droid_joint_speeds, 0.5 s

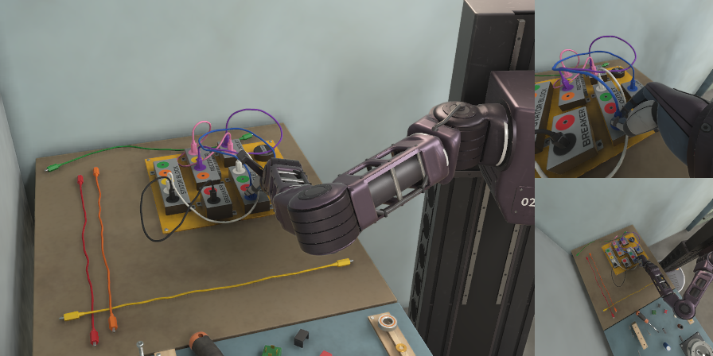R joints 88 44 115 127 -64 -22 41, -114 -505 42, -30 -55 -78, -87 49 -1, 0, tips 20 30 104, 14 47 104, 6 38 53, -9 36 47, -18 35 43. Torso joints 572. Base. Camera 1040 -476 829, -84 0 -55, 1 100 -1

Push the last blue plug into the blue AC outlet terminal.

[-0.19, -0.03, -0.05, -0.36, -1.66, -0.40, 2.02, 1.00, 0.000, 0.000, 0.000, 0.000, 0.000, 0.000, 0.000, 0.000, 0.000, 0.000, 0.000, 0.000, 0.000, 0.000, 0.000, -0.001, 0.000, 0.000, 0.000]
